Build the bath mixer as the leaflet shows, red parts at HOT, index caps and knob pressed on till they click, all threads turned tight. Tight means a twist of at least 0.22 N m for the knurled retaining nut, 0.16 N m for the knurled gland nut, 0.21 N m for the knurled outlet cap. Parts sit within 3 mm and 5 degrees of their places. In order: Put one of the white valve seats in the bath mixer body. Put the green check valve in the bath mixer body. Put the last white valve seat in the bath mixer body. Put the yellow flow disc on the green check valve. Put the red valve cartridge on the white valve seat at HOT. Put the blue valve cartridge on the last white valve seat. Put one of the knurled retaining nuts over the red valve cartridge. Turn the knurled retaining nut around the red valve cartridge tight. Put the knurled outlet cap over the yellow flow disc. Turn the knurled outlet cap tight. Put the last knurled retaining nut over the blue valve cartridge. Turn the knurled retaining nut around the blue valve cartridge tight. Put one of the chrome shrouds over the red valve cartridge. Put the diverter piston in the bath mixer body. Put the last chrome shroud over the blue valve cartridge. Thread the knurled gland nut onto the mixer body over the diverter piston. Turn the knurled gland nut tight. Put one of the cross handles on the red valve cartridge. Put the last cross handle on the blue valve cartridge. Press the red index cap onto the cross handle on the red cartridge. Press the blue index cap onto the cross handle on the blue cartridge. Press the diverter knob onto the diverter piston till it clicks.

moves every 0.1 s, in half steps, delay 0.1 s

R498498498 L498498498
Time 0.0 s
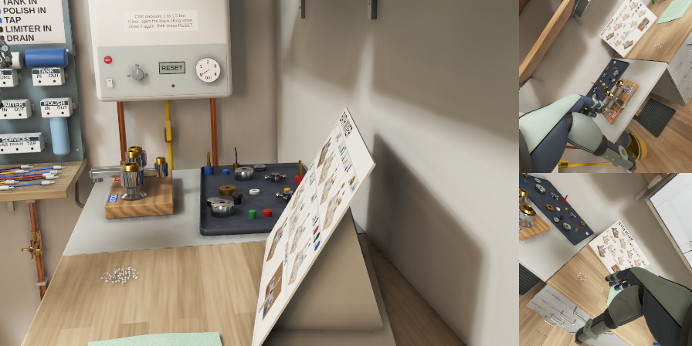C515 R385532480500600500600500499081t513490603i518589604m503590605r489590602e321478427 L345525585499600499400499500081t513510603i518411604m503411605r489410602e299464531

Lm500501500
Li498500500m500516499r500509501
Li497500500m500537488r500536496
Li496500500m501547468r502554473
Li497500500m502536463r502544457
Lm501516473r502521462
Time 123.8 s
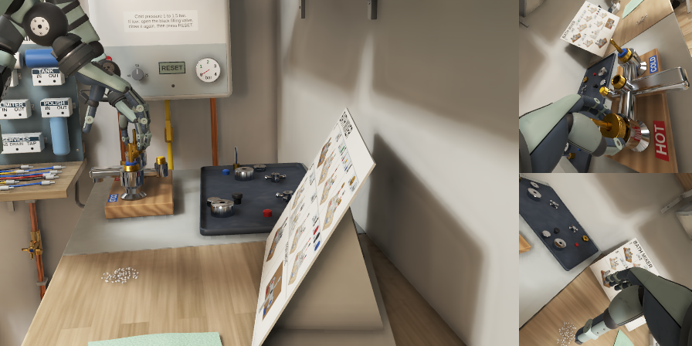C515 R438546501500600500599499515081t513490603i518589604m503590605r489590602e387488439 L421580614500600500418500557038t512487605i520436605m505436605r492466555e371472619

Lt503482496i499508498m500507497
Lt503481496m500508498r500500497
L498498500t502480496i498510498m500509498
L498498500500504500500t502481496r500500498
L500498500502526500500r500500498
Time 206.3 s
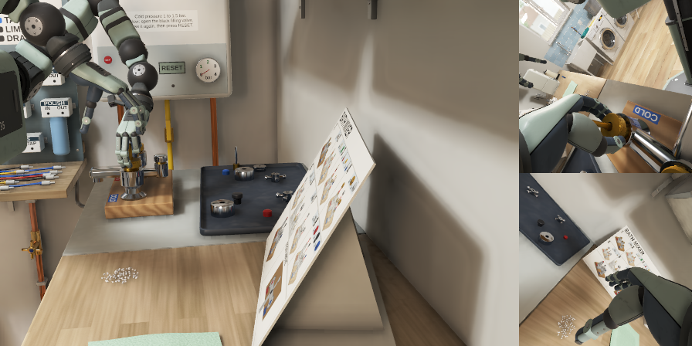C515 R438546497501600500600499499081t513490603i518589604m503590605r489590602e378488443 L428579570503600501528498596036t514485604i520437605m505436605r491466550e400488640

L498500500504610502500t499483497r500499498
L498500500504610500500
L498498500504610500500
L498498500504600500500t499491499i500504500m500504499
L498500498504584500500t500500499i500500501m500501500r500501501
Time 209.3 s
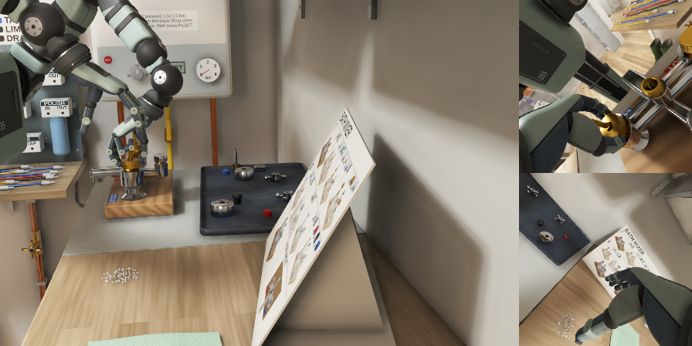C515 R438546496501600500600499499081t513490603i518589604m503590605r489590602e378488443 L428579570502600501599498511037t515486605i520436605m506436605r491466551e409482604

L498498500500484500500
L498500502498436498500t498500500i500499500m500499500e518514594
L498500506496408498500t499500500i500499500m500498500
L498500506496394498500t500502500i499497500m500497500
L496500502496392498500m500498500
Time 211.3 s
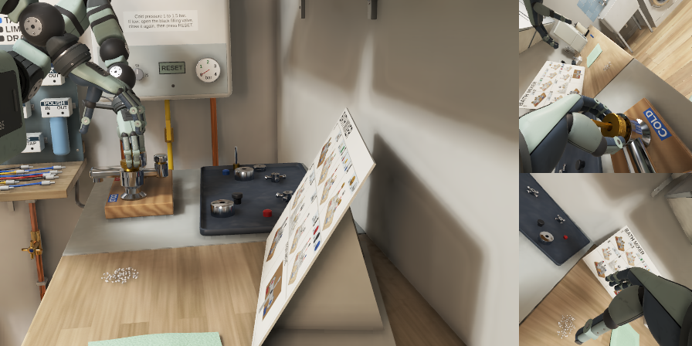C515 R438546497501600500600499499081t513490603i518589604m503590605r489590602e378488443 L428579570503600502470499595037t514486604i520436605m505436605r491466553e396486642

L498498500504606502500r500500498
L498500500504610502500t499484497i500508499m500508498r500500498
L498500498504610502500t499482496i500509498m500509498r500500498
L498498500504610500500t499481496i499510498r500499498
L498500500502608500500r500499498
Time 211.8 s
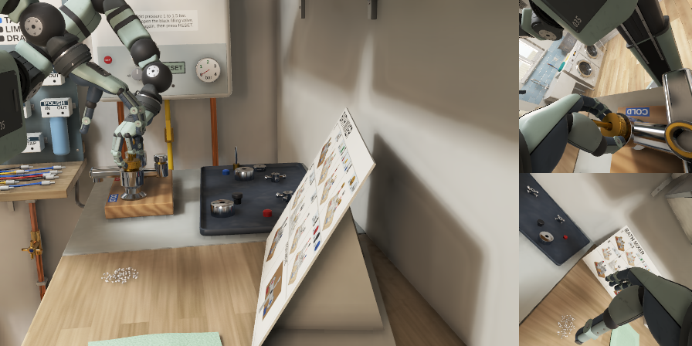C515 R438546497501600500600499499081t513490603i518589604m503590605r489590602e378488443 L428579570502600501564497576036t514485605i520437605m505436605r491466549e405486630

L498500500504608502500
L498498500504600502500t500490498i500505499m500505499
L498498500504584500500t501500500i501500500m500501500r500501501
Lt500501500i500499500m500499500
L498500500500484498500
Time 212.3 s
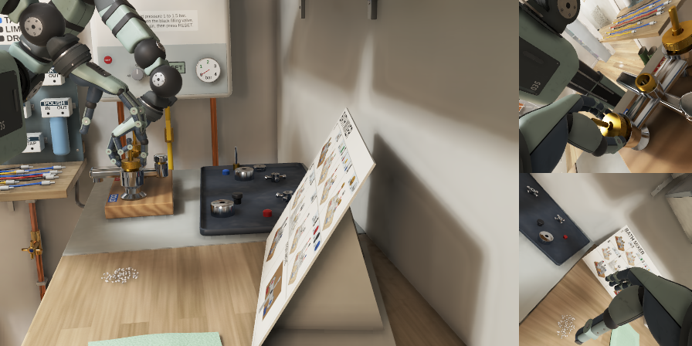C515 R438546496500600500600500499081t513490603i518589604m503590605r489590602e378488443 L428579570502600501600498499038t516487605i521435605m505436605r491466548e408482598

L498500504498434498500t498500500i500499500m500499500e516516594
L498500508498406498500t499500500i500499500m500498500
L498500506496394498500t500502500i500497500m500497500
L496498500496390498500i500498500
L496498498496390498500
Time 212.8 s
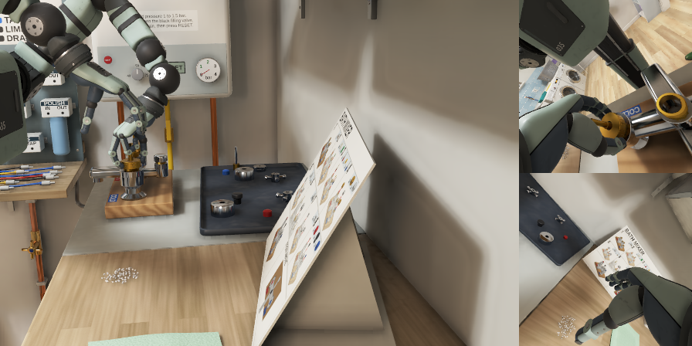C515 R438546497500600500600500499081t513490603i518589604m503590605r489590602e378488443 L428579570503600501575497566043t514488605i520433605m505433605r491466549e408485620

L496498498496390498500r500500502e460518594
L498498500496392500500t499500500r500500504
L500498502496392500500r500500505
L500500502498400498500t499496500i499504500m500503500r500500505
L498498498498416498500t499495500i499505500m500505500
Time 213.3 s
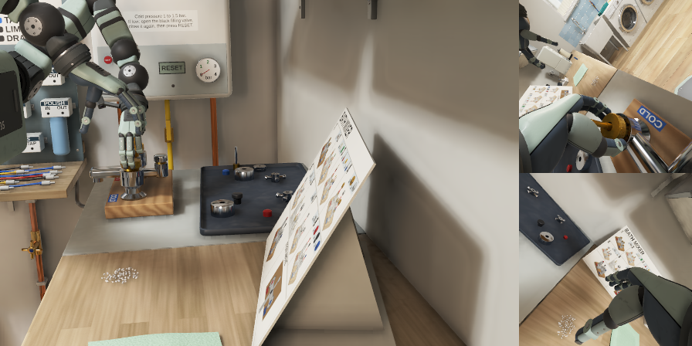C515 R438546497501600500600499499081t513490603i518589604m503590605r489590602e377488443 L427579570502600501482499598044t513489605i520432605m505432605r491466553e398488643

L498498498t499495500i500505500
L500500498500516500500t500500499i500500501m501500500
L500500500502566500500t501493499i500502500m500503499r500500499
L500500502502594500500t501485497i499506499m500506498r500500497
L500498502502608502500t501480496i499509498m499508498
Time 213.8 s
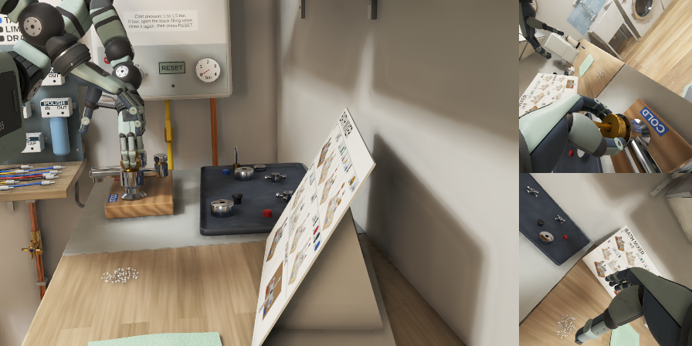C515 R438546497501600500600499499081t513490603i518589604m503590605r489590602e378488443 L427579570503600501487499599038t514487604i520436606m506435605r491466555e397487643

L500498500504610502500t500482496m500509498e546502444
L498498498504610500500t499482496i499510498m500511497r500500498
L498498498502610502500r500500498
L498498498502612502500r500500498
L498498498504612500500m500509498r500500498
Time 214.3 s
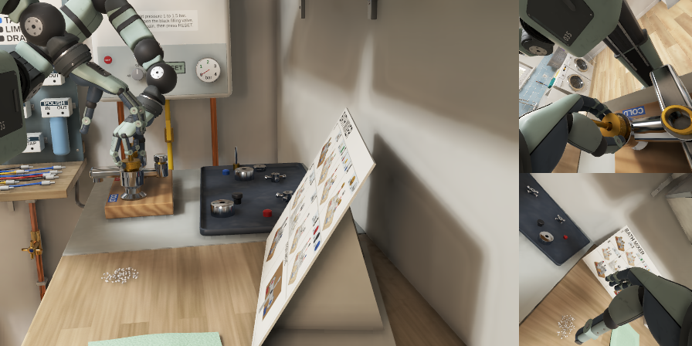C515 R438546497501600500600499499081t513490603i518589604m503590605r489590602e378488443 L428579570502600501578498562036t514485604i520437605m505436605r491466551e407486626

L498498498504602500500t499491498i499505499m500505499r500500499
L498498498504584502500t500501500i500501500m500501500r500500501
L498498500i500499500m500499500
L498498500500484498500
L500500504498436498500t499500500i500499500m500498500
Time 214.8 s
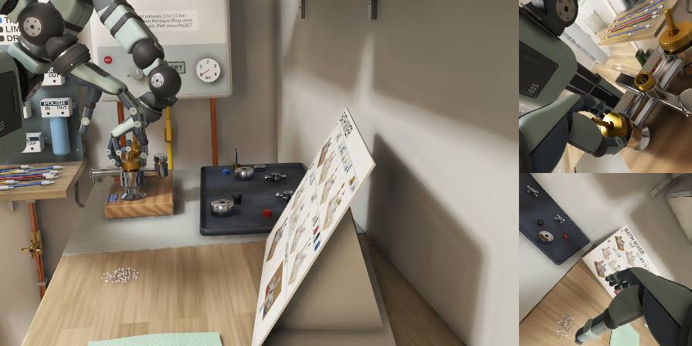C515 R438546496501600500600499499081t513490603i518589604m503590605r489590602e377488443 L427579569502600501600498501039t516487604i520435605m505436605r491466551e408482596

L498500506496408498500i500499500m500498500
L498500506496394498500t500502500i500498500m500498500e496526638
L496498502496390498500i500498500
L496498500496390498500
L496498498496392500500
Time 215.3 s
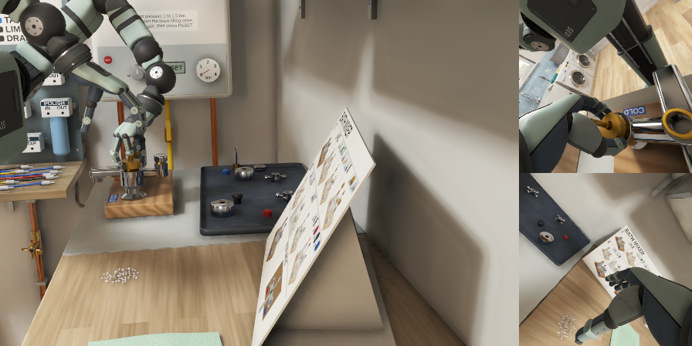C515 R438546497500600500600500499081t513490603i518589604m503590605r489590602e378488443 L428579570503600501560497580043t514489604i520433605m505433605r491466551e407487627

L498498498496392500500t499500500m500499500r500500502
L500498500498390498500r500500503
L500498500498400498500t498496500i500504500m500503500r500500504e470494524
L498498500496416498500t499495500i500505500m500505500
L498498500498444498500t499495500i500505500
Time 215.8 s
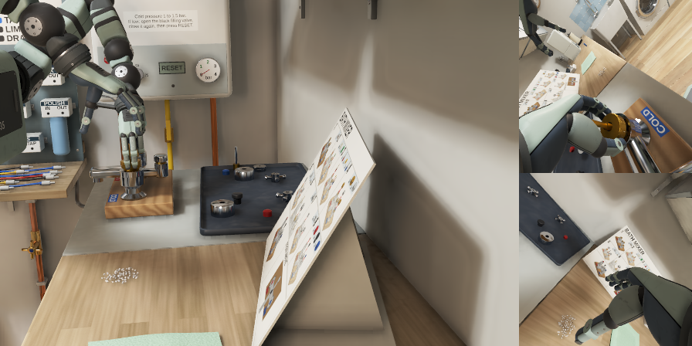C515 R438546497500600500600500499081t513490603i518589604m503590605r489590602e378488443 L427579570502600501466499594041t513488604i520434605m505434605r491466555e397488644

L500498500500476498500t500501500i500505500m500499500
L500500500500494500500t501494499i499503499m500503499r500500499
Lt502486498i499505499m500506499r500500497
Lt502482497i499506499m500507499
Lt502486498i499505499m500505499
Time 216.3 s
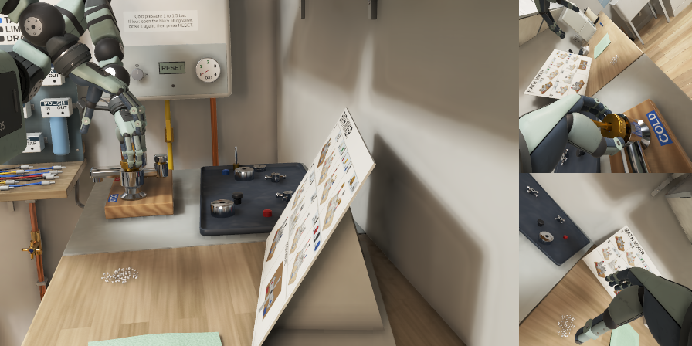C515 R438546496501600500600499499081t513490603i518589604m503590605r489590602e378488443 L427579570502600501450500587037t512486604i520437605m505436605r491466554e395486642

L498498500500504500500t502484497i499507499m500506498r500500498
L498500500500528500500m500507498r500500498
L498500500502558500500r500500498
L498500500502584500500r500500498
L498500500502602502500t499483496i499508498m500507498r500500498
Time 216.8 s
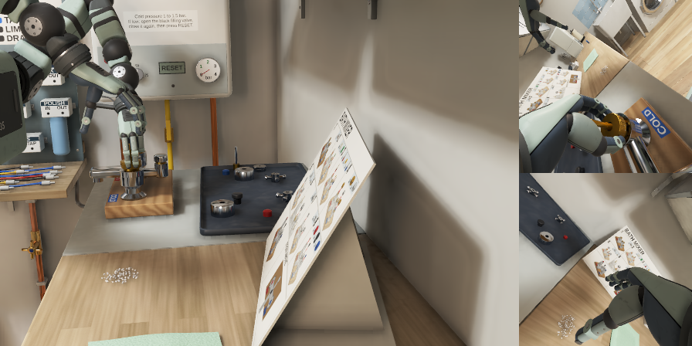C515 R438546497501600500600499499081t513490603i518589604m503590605r489590602e378488443 L428579570503600501478499598036t515485604i520437605m505436605r491466551e396488644

L498500500504610502500t498482496i499509498r500499498
L496500498504610500500r500499498
L496498498504610500500t494483496
L500498500500476500500
Lt489484496r500499499
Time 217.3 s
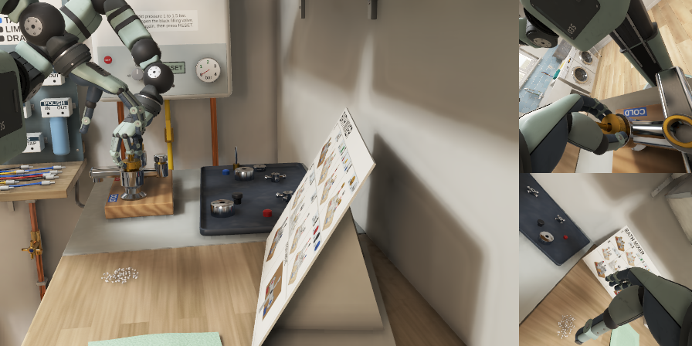C515 R438546496501600500600499499081t513490603i518589604m503590605r489590602e377488443 L427580570503600502562497578034t521484604i520438605m504437604r491465548e406487629

hold
Li499506499m500509498r500499499
hold
L500500496500500500500
hold
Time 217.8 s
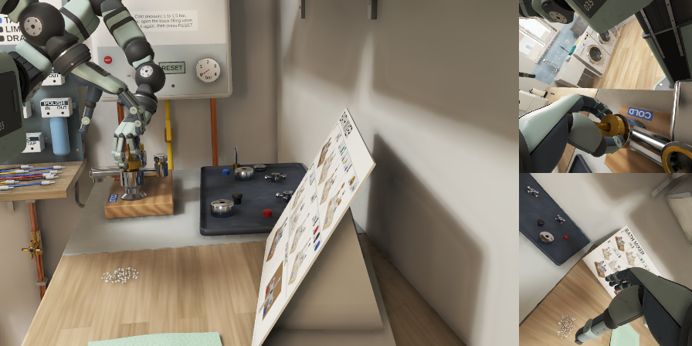C515 R438546497501600500600499499081t513490603i518589604m503590605r489590602e378488443 L427580571501600502538498593035t514484604i521438605m505435605r491464547e403488636

hold
hold
L504498496500496498500t497487497i499505499m500507498
L506498496500492498500t499495500i500502500m500503500
L506498494498488498500t500501500i500499500m500499500
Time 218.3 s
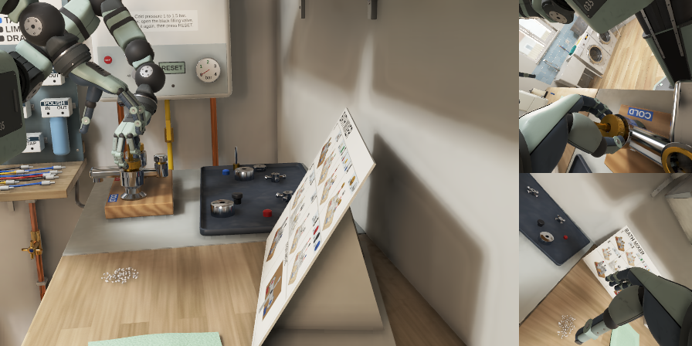C515 R438546497501600500600499499081t513490603i518589604m503590605r489590602e378488443 L427580571502600502537498593036t514485604i521438605m505435605r491464547e403488636

L508498494498480498500
L506498496498464498500i499499500m500499500
L502498496500450498500t498499500m500498500
L498498498500446498500t498501500i500498500m500497500
L498498498498450498500t498499500i499499500m500501500r500502509
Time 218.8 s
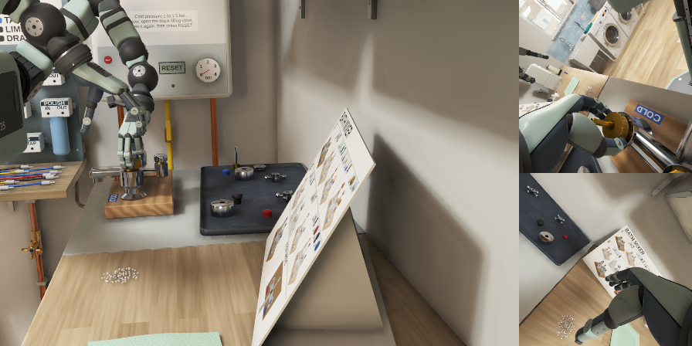C515 R438546497500600500600500499081t513490603i518589604m503590605r489590602e378488443 L429579570502600502507498600041t514489604i521436605m505434605r491464547e401489640

L498498498498472500500i499500500m500505500
L498500500t500499500i499500500m500505500r500501507
L498500500500504500500m500504500
L496500500500506500500m500504500
L496500500500508500500m500504500
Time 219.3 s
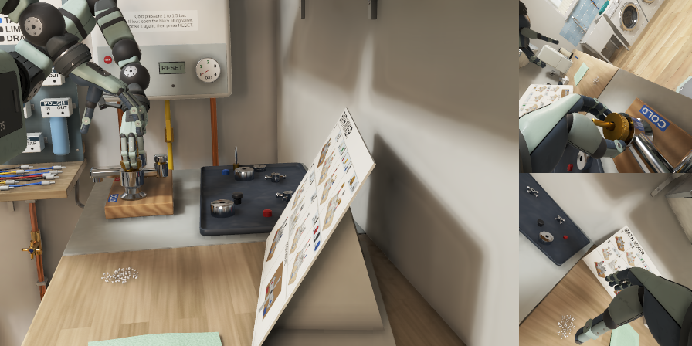C515 R438546497500600500600500499081t513490603i518589604m503590605r489590602e377488443 L429579569502600501492499600041t512490604i520435605m505438605r491466556e398488642

L496498500500510500500m500504500
L498498500500514500500t501495500i500501500m500501500
L498500500500520500500t501488499i500505500m500504499r500500498
L498500500502522500500t501480497i499508499m500507497
L498498500502524500500t500482497r500500497
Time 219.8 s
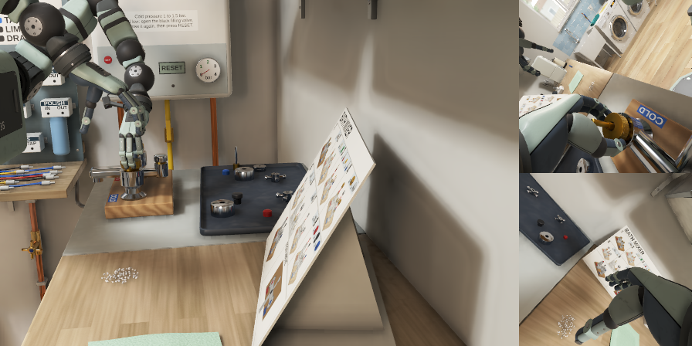C515 R438546497501600500600499499081t513490603i518589604m503590605r489590602e377488443 L429579569502600501505499600037t513488604i520437605m505440605r491466555e400489641

L496498498500524500500t500481497i499507499m500508497
L496500498500524500500t499479496i500509499m500509497r500500498
L496498500500524500500t497478495i500509498m500509497r500500498
L496498500500524500500r500500498
L496500500502526500500t494478495i500510498r500500498
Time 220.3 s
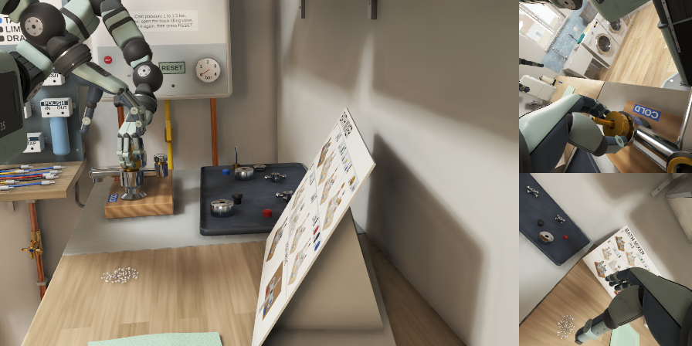C515 R438546497500600500600500499081t513490603i518589604m503590605r489590602e377488443 L429579570502600501526498596035t517487605i519437605m504441605r491466551e402488638

L494498500502528500500
L492498500500522500500t496480495i500511498m501508497r500499498
L492498502500514500500
L492498502500512502500
L490500502502512502500t500482496i500512498r500499498
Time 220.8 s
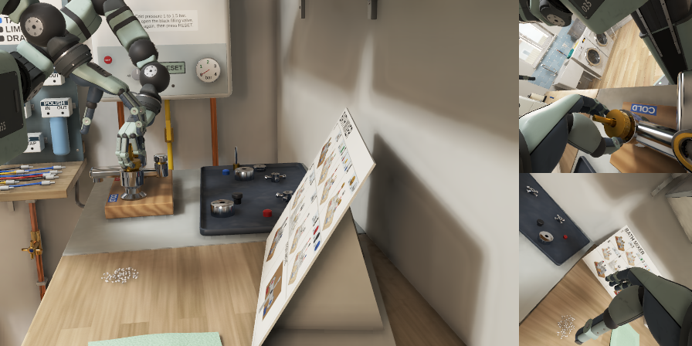C515 R438546496500600500600500499081t513490603i518589604m503590605r489590602e377488443 L430579569503600501543498590031t510483604i519437605m505443604r491465549e404488634

L490498504502512500500
L488498504500512500500
L488498504500508502500
hold
Lt502483496m500505498
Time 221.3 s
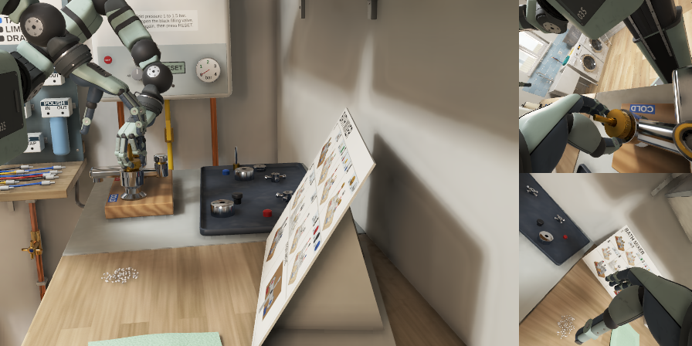C515 R438546496500600500600500499081t513490603i518589604m503590605r489590602e377488443 L430579569503600501550498587030t510483604i519437605m505444604r491464547e405487632

hold
L496498502500500500500
hold
Lt503479495i499516497m501508498
hold
L498500502500500500500
hold
